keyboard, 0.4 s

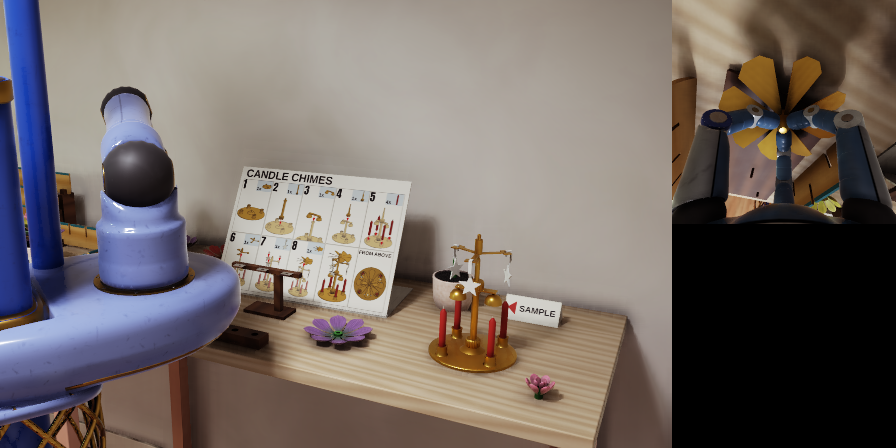R -440 564 1721, 0 100 0, 85 0 -52, 10, tips 0 -14 132, 11 6 132, -11 6 132. Base. Camera 598, 0 27 96, 100 -1 0

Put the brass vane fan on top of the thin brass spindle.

> d32 r62 s40 x10
